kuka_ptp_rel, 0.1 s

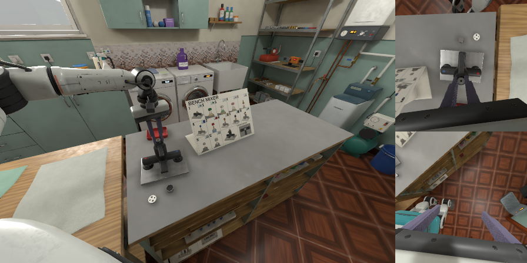R joints 10 132 23 109 -39 102 -150, 290 -332 431, 0 0 -100, 0 -100 0, 128. L joints 115 57 -119 91 -76 82 82, 489 361 173, 0 0 -100, -80 61 0, 21. Torso joints 376. Base. Head 22 38. Camera 150 33 557, 73 30 -61, 38 -93 0

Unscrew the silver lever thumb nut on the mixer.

L: PTP_REL {A1 0.13, A2 0.01, A3 -0.15, A4 0.07, A5 0.06, A6 -0.09, A7 11.82}
L: GRIP(0.0)
